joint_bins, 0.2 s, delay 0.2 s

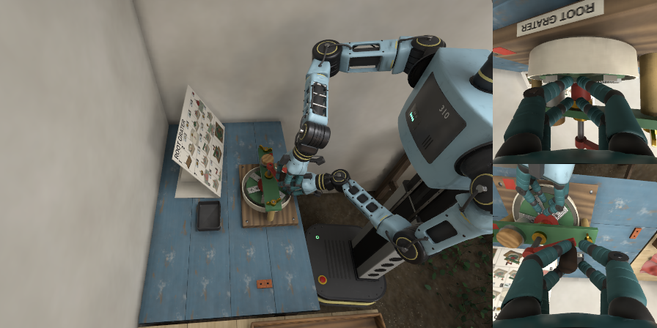R joints 80 17 -98 99 64 -77 -14, 448 16 215, 25 4 -97, -20 98 -1, 9, tips 19 -12 131, 19 13 131, -19 13 131, -19 -15 132. L joints 4 5 -64 81 -58 -49 -9, 425 -66 68, 86 -20 -47, 22 97 0, 4, tips 19 10 132, 19 -10 131, -19 -9 131, -19 9 131. Torso joints 873. Base. Camera 568 529 959, 1 -61 -79, -100 -5 2

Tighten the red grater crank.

129 147 131 113 138 137 93 24 129 128 128 128 128 128 128 128 128 128 129 128 128 128 128 128 128 128 128 18 128 128 128 128 128 128 128 128 128 128 128 128 128 128 128 128
